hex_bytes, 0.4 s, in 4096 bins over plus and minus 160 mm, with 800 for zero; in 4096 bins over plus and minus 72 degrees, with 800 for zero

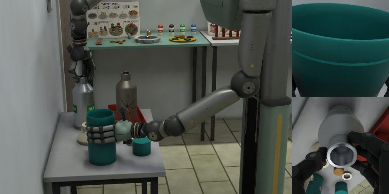R -288 572 2007, 0 100 0, 70 -1 71, 38, tips 0 -26 145, 23 19 145, 0 30 147, -23 19 145. L -192 675 1667, -93 9 35, 35 0 94, 92, tips 0 56 145, 23 -54 147, 0 -54 147, -23 -55 146. Base. Camera 801, -1 31 95, 100 2 0

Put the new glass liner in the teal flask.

7F97F1625800800800D2780087B7BD8007AE7E98007807D18007A77E27FD7FF80580080080062A800800800800800800800800800800800800800800800
